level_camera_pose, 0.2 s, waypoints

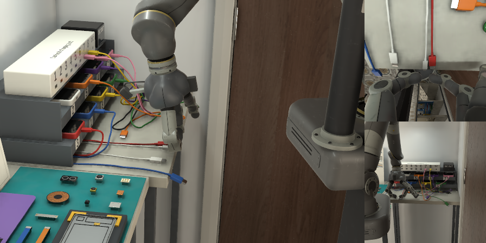R 13 549 1167, 21 98 2, 10 -5 99, 14, tips 0 -20 158, 30 125 157, 0 18 160, -30 124 157. Base. Camera 1415, 2 39 92, 100 -4 0
R503637542521598502510495599014t500500500i500500500m500500500r500500500 B500500500

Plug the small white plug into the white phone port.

R503639542521598503510495599015i500501500m500501501r500499501
